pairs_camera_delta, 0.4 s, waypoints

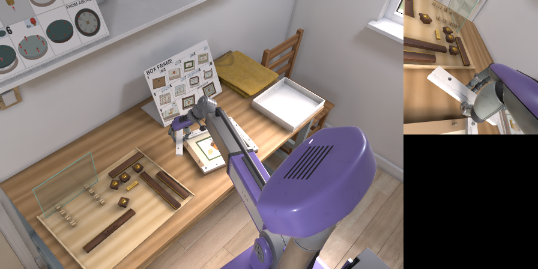R -102 20 1733, -6 67 74, -100 -2 -7, 25, tips 16 27 122, 24 67 123, 6 67 123, -8 29 65, -17 31 57. Base. Camera 1390, 6 -68 -73

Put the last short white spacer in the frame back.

position x=+61 y=+23 z=-3 rotation rx=+1.0 ry=-17.0 rz=-18.6 grip=-15 thumb thumb_x=+2 thumb_y=+17 thumb_z=-6 index index_x=-1 index_y=-9 index_z=-2 middle middle_x=+0 middle_y=-9 middle_z=-3 ring ring_x=+0 ring_y=+0 ring_z=-1 little little_x=+1 little_y=-1 little_z=+1 | base forward=+0 left=+0 turn_left=+0.0
